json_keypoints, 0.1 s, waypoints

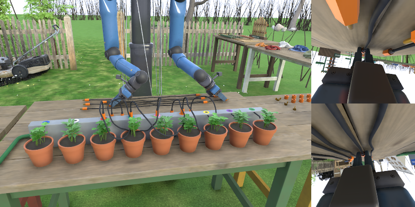R 360 -224 18, -1 -74 -67, 100 -2 0, 13. L 374 449 18, 2 75 -67, -100 3 0, 12. Base. Camera 1506 -200 518, -90 18 -40, 18 98 2
{"right": {"points": [360.8, -135.7, 99.2, 343.5, -224.2, 18.4, 376.1, -224.7, 18.5]}, "left": {"points": [371.1, 359.7, 98.3, 357.4, 449.7, 18.4, 389.8, 448.8, 18.5]}, "base": [0.0, 0.0, 0.000]}

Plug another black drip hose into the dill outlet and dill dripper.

{"right": {"points": [363.3, -135.4, 98.4, 352.1, -223.8, 17.5, 372.1, -224.2, 17.5]}, "left": {"points": [371.8, 359.6, 96.6, 364.4, 449.0, 16.2, 384.5, 448.4, 16.2]}, "base": [0.3, 0.1, 0.001]}
